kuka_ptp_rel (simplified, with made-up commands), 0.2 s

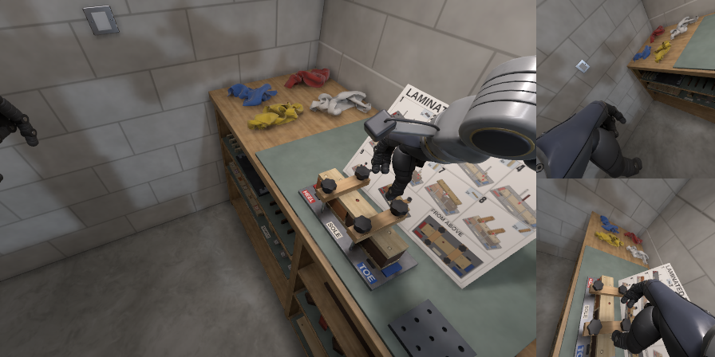R joints 64 100 -63 121 80 -90 61, 425 -210 265, 0 0 -100, 100 -5 0, 48, tips 15 15 124, 24 78 125, 6 78 125, -10 40 66, -21 39 59. L joints 89 97 -49 103 95 -92 18, 402 382 342, 0 0 -100, -100 0 0, 44, tips 15 -6 124, 15 -87 125, 6 -44 74, -10 -40 66, -21 -39 59. Torso joints 589. Base. Head 0 46. Camera 113 0 592, 69 0 -72, 0 -100 0

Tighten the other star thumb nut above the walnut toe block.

END
